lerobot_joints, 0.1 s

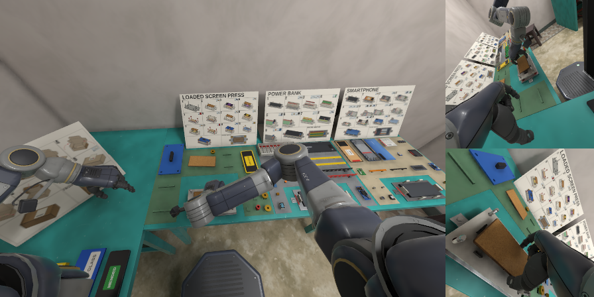R joints 1 64 -107 102 29 -106 98, 363 -6 60, 0 -33 -95, 100 2 0, 43, tips 15 8 124, 15 87 125, 6 45 63, -10 43 56, -22 42 51. L joints 90 80 -91 96 116 -80 -78, 363 341 169, 0 -1 -100, -17 99 -1, 51, tips 15 -2 124, 15 -92 126, 6 -44 74, -10 -40 66, -21 -39 59. Torso joints 610. Base. Camera 111 -5 666, 65 -6 -76, -8 -100 0
{"right_j1.pos": 1.2, "right_j2.pos": 64.3, "right_j3.pos": -107.3, "right_j4.pos": 102.0, "right_j5.pos": 29.3, "right_j6.pos": -106.3, "right_j7.pos": 98.0, "right_grip.pos": 45, "right_thumb_x.pos": 15.3, "right_thumb_y.pos": 7.5, "right_thumb_z.pos": 124.4, "right_index_x.pos": 15.1, "right_index_y.pos": 86.6, "right_index_z.pos": 125.4, "right_middle_x.pos": 6.4, "right_middle_y.pos": 44.5, "right_middle_z.pos": 62.9, "right_ring_x.pos": -10.1, "right_ring_y.pos": 43.4, "right_ring_z.pos": 55.7, "right_little_x.pos": -21.9, "right_little_y.pos": 41.7, "right_little_z.pos": 50.8, "left_j1.pos": 90.2, "left_j2.pos": 79.7, "left_j3.pos": -91.5, "left_j4.pos": 95.8, "left_j5.pos": 115.9, "left_j6.pos": -80.0, "left_j7.pos": -77.9, "left_grip.pos": 53, "left_thumb_x.pos": 15.2, "left_thumb_y.pos": -1.9, "left_thumb_z.pos": 124.3, "left_index_x.pos": 15.2, "left_index_y.pos": -91.9, "left_index_z.pos": 125.7, "left_middle_x.pos": 6.3, "left_middle_y.pos": -43.5, "left_middle_z.pos": 74.4, "left_ring_x.pos": -9.9, "left_ring_y.pos": -39.9, "left_ring_z.pos": 65.7, "left_little_x.pos": -21.0, "left_little_y.pos": -39.4, "left_little_z.pos": 59.2, "t1.pos": 609.6, "forward.pos": 0.0, "left.pos": 0.0, "turn_left.pos": 0.0}

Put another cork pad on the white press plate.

{"right_j1.pos": 1.2, "right_j2.pos": 63.6, "right_j3.pos": -108.0, "right_j4.pos": 101.2, "right_j5.pos": 28.7, "right_j6.pos": -105.5, "right_j7.pos": 98.1, "right_grip.pos": 29, "right_thumb_x.pos": 16.3, "right_thumb_y.pos": 23.5, "right_thumb_z.pos": 123.4, "right_index_x.pos": 16.1, "right_index_y.pos": 70.6, "right_index_z.pos": 124.4, "right_middle_x.pos": 6.4, "right_middle_y.pos": 44.6, "right_middle_z.pos": 62.9, "right_ring_x.pos": -10.2, "right_ring_y.pos": 43.7, "right_ring_z.pos": 55.5, "right_little_x.pos": -21.3, "right_little_y.pos": 40.9, "right_little_z.pos": 51.5, "left_j1.pos": 90.2, "left_j2.pos": 79.7, "left_j3.pos": -91.5, "left_j4.pos": 95.9, "left_j5.pos": 115.9, "left_j6.pos": -80.0, "left_j7.pos": -77.9, "left_grip.pos": 53, "left_thumb_x.pos": 14.9, "left_thumb_y.pos": -1.3, "left_thumb_z.pos": 124.3, "left_index_x.pos": 15.2, "left_index_y.pos": -91.8, "left_index_z.pos": 125.7, "left_middle_x.pos": 6.3, "left_middle_y.pos": -43.6, "left_middle_z.pos": 74.5, "left_ring_x.pos": -9.9, "left_ring_y.pos": -39.8, "left_ring_z.pos": 65.3, "left_little_x.pos": -21.6, "left_little_y.pos": -39.5, "left_little_z.pos": 58.6, "t1.pos": 609.6, "forward.pos": 0.0, "left.pos": -0.1, "turn_left.pos": 0.0}
